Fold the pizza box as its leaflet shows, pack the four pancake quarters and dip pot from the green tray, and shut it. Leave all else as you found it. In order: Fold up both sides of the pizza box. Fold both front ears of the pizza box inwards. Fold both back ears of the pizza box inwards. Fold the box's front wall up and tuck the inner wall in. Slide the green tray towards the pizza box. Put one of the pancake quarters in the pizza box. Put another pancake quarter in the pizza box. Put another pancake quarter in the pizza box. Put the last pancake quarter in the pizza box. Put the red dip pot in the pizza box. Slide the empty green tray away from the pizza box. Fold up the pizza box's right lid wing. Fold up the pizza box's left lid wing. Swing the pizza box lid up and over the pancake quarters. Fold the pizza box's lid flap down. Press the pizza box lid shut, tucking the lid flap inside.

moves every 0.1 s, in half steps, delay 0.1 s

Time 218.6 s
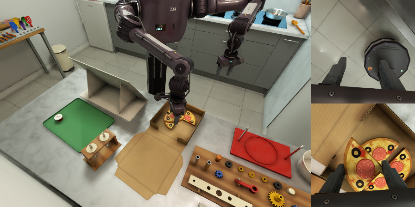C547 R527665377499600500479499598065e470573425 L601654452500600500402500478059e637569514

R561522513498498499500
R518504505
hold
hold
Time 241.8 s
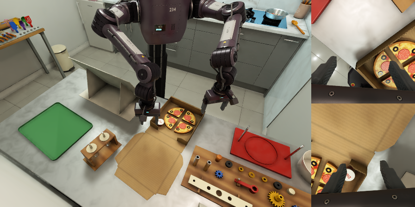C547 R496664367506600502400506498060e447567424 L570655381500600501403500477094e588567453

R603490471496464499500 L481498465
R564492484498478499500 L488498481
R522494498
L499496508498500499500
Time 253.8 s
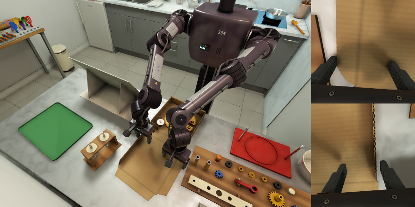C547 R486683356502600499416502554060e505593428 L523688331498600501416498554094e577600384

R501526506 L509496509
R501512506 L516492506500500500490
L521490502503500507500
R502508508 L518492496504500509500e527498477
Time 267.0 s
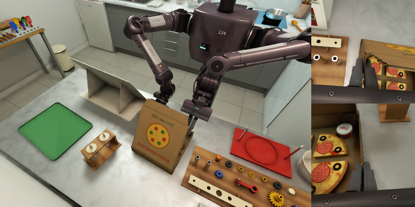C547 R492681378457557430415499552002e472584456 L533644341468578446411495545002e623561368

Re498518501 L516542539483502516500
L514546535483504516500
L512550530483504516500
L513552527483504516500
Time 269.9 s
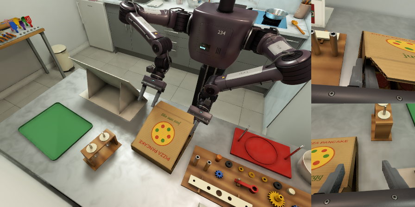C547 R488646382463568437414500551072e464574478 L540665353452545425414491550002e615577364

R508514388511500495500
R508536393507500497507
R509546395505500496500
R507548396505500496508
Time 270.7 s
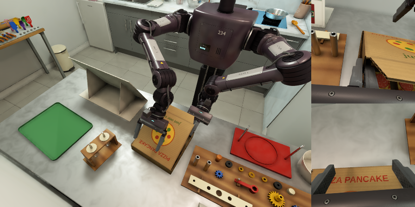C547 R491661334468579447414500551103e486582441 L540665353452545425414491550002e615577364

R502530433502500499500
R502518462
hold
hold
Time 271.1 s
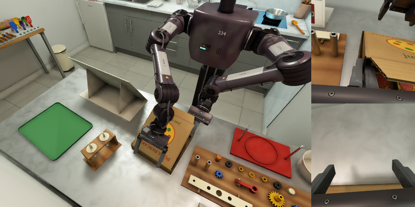C547 R492666322469580448414500551103e501590430 L540665352451545425414491550002e615577364

R498500505500500500500
hold
hold
hold
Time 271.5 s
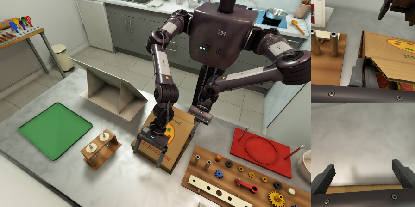C547 R491666322469580448414500551103e502591430 L540665353452545425414491550002e615577364

hold
R499498507
hold
R498498505
hold
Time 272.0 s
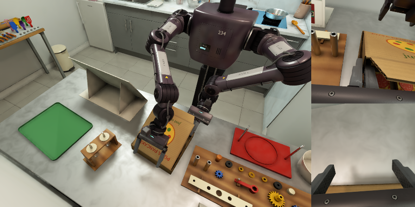C547 R491666322469580448414500551103e501590430 L540665353452545425414491550002e615577364

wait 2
R498534514500504500500
R498568525500508500500 L499500503503500501518
R499560522
R502528514
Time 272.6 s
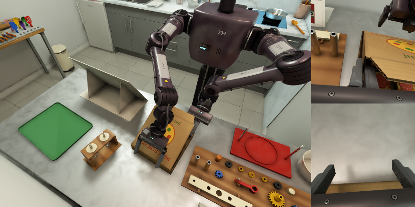C547 R491674325468580450415500553103e501594430 L540665353451545425414491550002e615577364

R504510509 L502500504500500500500
L505494506
L517486523
L528476538503500501503e539526489
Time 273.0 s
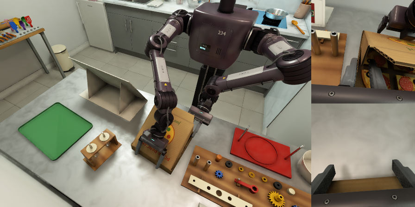C547 R491678326467580450416500554103e500596431 L541665353451545425414490550020e616576364

L530478528508498507500e530492497
L524486509514496516500
L521490502517494518500
L520490500519494518500
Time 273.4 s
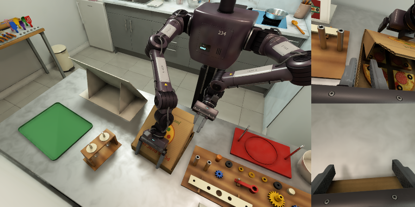C547 R491678326467580450416500554103e500596431 L547662357450547427414482548023e622574364

L521492502521494517500e553462511
L517490503523494520503e623528494
L515488500528492527500e644560497
L514486496529492530500e615552511
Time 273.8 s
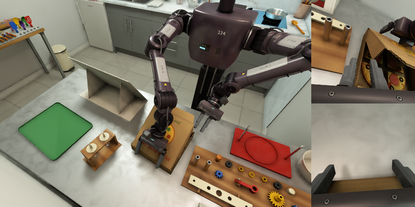C547 R491678326467580450416500554103e500596431 L551660357446551433416463539023e636568366

L507486501530492532500e596546517
L500482504541490541500e604562529
L499478507549486550500e611576541
L503476505554484555500e600574549
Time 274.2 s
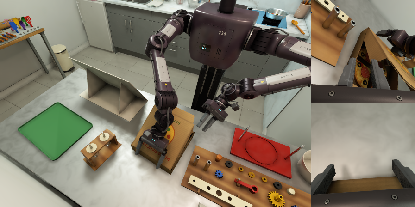C547 R491678326467580450416500554103e500596431 L552657357437552442427434520026e661580370

Re509504496 L503478503556484555504e576558551
Re509504496 L503476503556484555500e556538545
L502476504553486553500
L501484502534492535500
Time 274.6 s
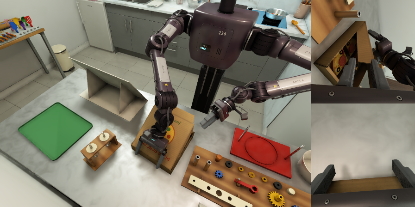C547 R491678326467580450416500554103e500596431 L553652357423545454461411478026e679593381

L499492503
hold
L499500503499500498500
L499500503
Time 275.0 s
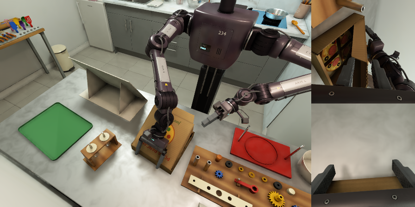C547 R491678326467580450416500554103e500596431 L553650357418539458476410463030e682594383

L499498503500500500500
hold
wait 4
L495498504
hold
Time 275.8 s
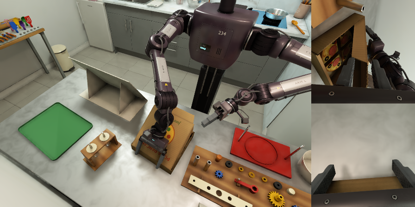C547 R491678326467580450416500554103e500596431 L553650357418540458476410463030e682594383

hold
hold
L469486514507500497497
L438476524512500492500
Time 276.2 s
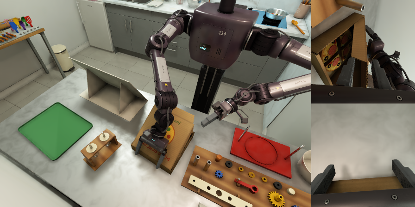C547 R491678326467580450416500554103e500596431 L553650357418540458476410463030e681594383

L429482533
L433494537
L438500542
L443500539
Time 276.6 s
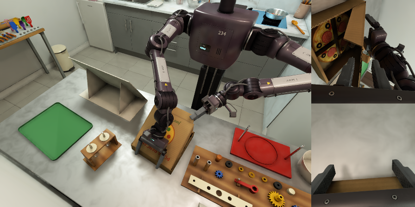C547 R491678326467580450416500554103e500596431 L539647363420545460473414458030e667593372

L466500527500500500473
hold
hold
hold
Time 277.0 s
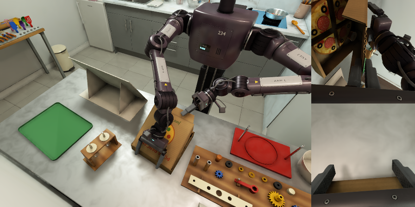C547 R491678326467580450416500554103e500596431 L531648368420545460473414458002e657593367

hold
L499498503498500501500
L498502505488500508500
L499506507474500516500e495554503
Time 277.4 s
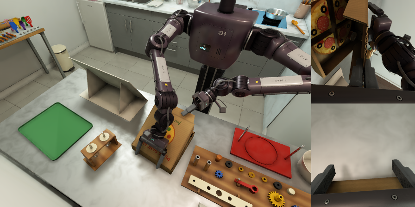C547 R491678326467580450416500554103e500596431 L531647368420544460473413458002e658594367

L501510506468500521500e489578505
R499498503 L504510505464500523500e473576504
L504510505463498524500
L503510503461498525500
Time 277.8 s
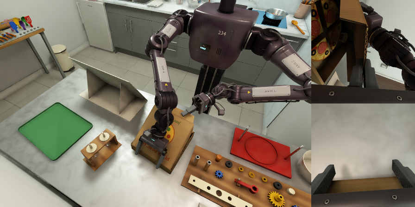C547 R491678326467580450416500554103e500596431 L531649369415524453485404477002e655607368

L502510504461498525500
R502498504 L503508505462500527500e473576523
L503506505470500521534e489564525
L503502505484498509500
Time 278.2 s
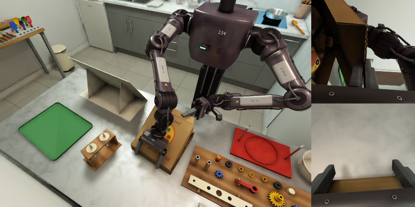C547 R491679326467580450416500554103e500596431 L532652370413495450503400505002e648621371

R500498504
L499498503498500501500
L499498503
hold
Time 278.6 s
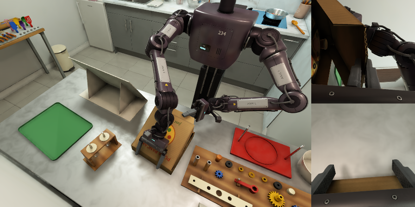C547 R492679326467580450416500554103e500596431 L532652370414488450507401511013e647625372

hold
R500498504
L499498503505500497500
L499496503517500490500
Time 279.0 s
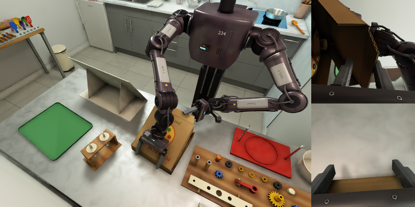C547 R492679326467580450416500554103e500596431 L532652370414488451507401512036e647625372

L501496506529500482500
L503496512536500477500
L509494520540500473494
L518492534544502471500e547432496
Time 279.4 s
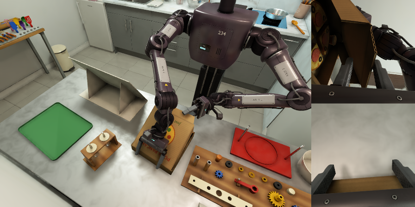C547 R491679326467580450416500554103e500596431 L532652370414508450496400492036e653619371

L520490539541502474484e539418493
L511490528534500478500e523430494
L501492517527500481487e515446495
L499492512526502484500e497452495
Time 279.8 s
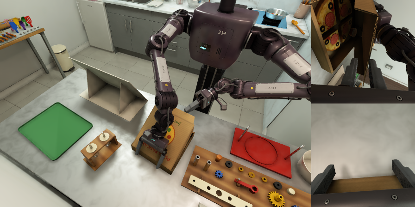C547 R492679326467580450416500554103e500596431 L536650377418538457477410464020e661604370

L499492512527502483500e483454488
L498492510528500480489
L500492509528500480500
L502492508523500483500
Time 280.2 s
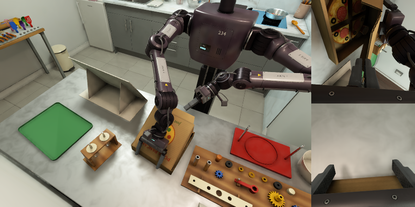C547 R491679326467580450416500554103e500596431 L535648378423555467467422448000e658595368

hold
L502500504503498497500
hold
hold
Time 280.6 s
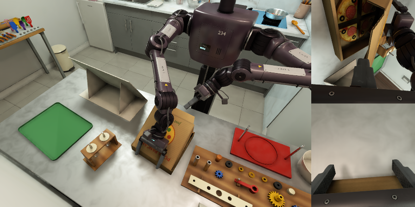C547 R491679326467580450416500554103e500596431 L536647379428564472461430440000e654591366

hold
R502498504 L491498491
L486496480
R504498505 L488502484
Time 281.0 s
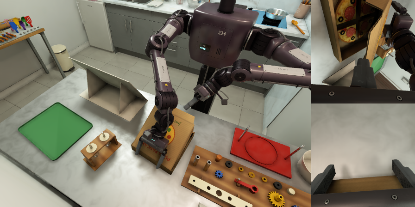C547 R492679326467580450416500554103e500596431 L534646377428564472461430440000e654591366

R503498507 L493508494
R503498507 L498514501
L499522503
L498528501
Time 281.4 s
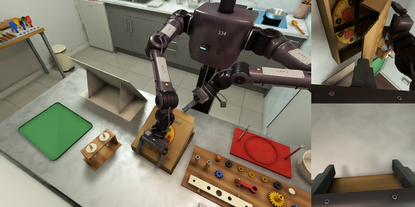C547 R492678327467580450416500554103e500596431 L534649375428564473461430440000e654592366

L497528499
L496528495
L493526490
L491524486
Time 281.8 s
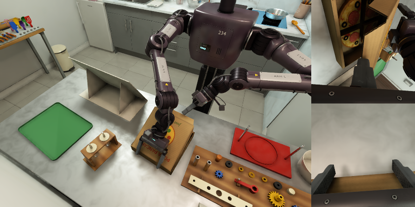C547 R492678326467579449416500554103e500596431 L534655376428564473461431439000e654595366

R504502509 L491520484
L489516485e489502496
L491510489
L502490504
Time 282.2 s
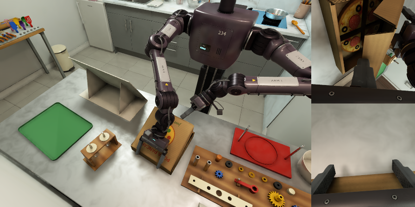C547 R492678326467579449416500554103e500596431 L532659373428564473461431439000e653597366

L508468518502500499534
L496442502514500491500
L484430479524500485500
L486450480518498487500
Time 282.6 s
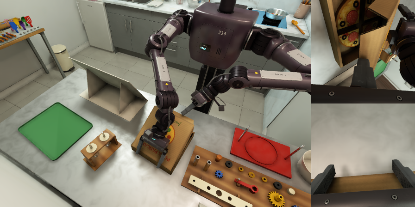C547 R492678327467580449416500554103e500596431 L532650373431568477458436435000e652593365

L495482494
L499496503
L502496504500500500500
hold
